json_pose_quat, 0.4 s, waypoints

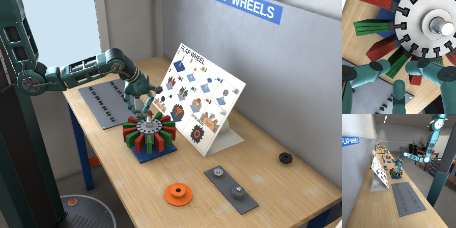R 355 215 105, 1 2 -100, -58 -82 -2, 25, tips 0 -23 152, 17 10 151, -17 10 151. Base. Camera 833 -650 765, -31 77 -56, 93 37 0
{"arm": {"position": [0.355, 0.215, 0.105], "rotation": [0.011, -0.953, 0.302, 0.000], "gripper": 0.025, "thumb": [0.000, -0.023, 0.152], "index": [0.017, 0.010, 0.151], "middle": [-0.017, 0.010, 0.151]}, "base": [0.000, 0.000, 0.000]}

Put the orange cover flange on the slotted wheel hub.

{"arm": {"position": [0.410, 0.164, 0.137], "rotation": [0.010, -0.926, 0.378, 0.002], "gripper": 0.067, "thumb": [0.000, -0.042, 0.152], "index": [0.036, 0.021, 0.152], "middle": [-0.036, 0.021, 0.152]}}
